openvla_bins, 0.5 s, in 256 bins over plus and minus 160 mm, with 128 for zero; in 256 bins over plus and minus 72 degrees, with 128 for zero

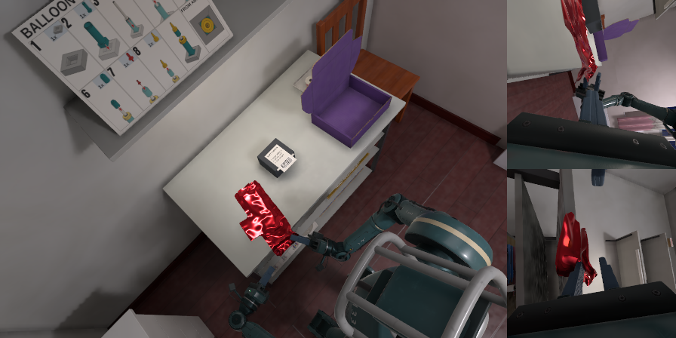R 153 266 1238, -95 -30 -9, 10 -1 -100, 29. L 65 378 1185, 56 -73 38, 28 -26 -92, 0. Base. Camera 1247, -20 -42 -88

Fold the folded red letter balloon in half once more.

128 127 128 129 128 128 51 128 128 128 128 128 128 0 128 128 128
